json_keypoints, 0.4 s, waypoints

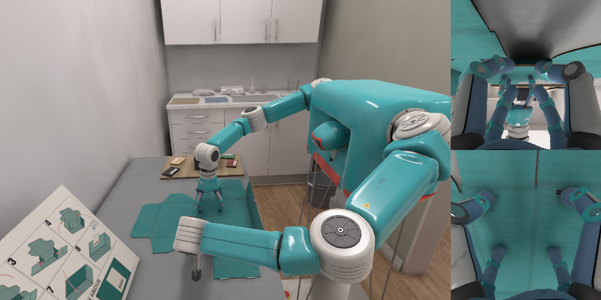R 527 -24 815, 0 0 -100, -74 67 0, 90, tips 0 -52 123, 55 0 123, 0 52 123, -47 0 123. L 546 195 851, 1 -70 -71, 70 51 -50, 31, tips 0 23 123, 26 0 124, 0 -22 124, -21 0 123. Base. Camera 476 745 1374, -2 -92 -40, -100 2 -1
{"right": {"points": [526.9, -24.9, 935.0, 567.7, -61.5, 814.9, 486.4, 12.6, 815.1], "thumb": [0.0, -51.8, 123.3], "index": [55.3, 0.0, 123.2], "middle": [0.0, 51.6, 123.1], "ring": [-47.5, 0.0, 123.2]}, "left": {"points": [544.7, 279.4, 936.9, 563.6, 208.6, 838.4, 527.6, 182.2, 864.0], "thumb": [0.0, 22.7, 123.4], "index": [25.8, 0.0, 124.1], "middle": [0.0, -22.2, 123.5], "ring": [-21.4, 0.0, 123.1]}, "base": [0.0, 0.0, 0.000]}

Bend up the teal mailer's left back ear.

{"right": {"points": [524.4, -25.8, 923.4, 565.4, -63.0, 803.6, 484.7, 11.6, 803.3], "thumb": [0.0, -52.0, 123.9], "index": [43.7, 0.0, 123.2], "middle": [0.0, 51.0, 124.0], "ring": [-47.5, 0.0, 124.7]}, "left": {"points": [545.7, 215.8, 968.9, 564.9, 169.5, 856.9, 529.4, 137.9, 875.6], "thumb": [0.0, 22.1, 123.2], "index": [15.8, 0.0, 122.4], "middle": [0.0, -22.1, 123.5], "ring": [-21.5, 0.0, 123.6]}}
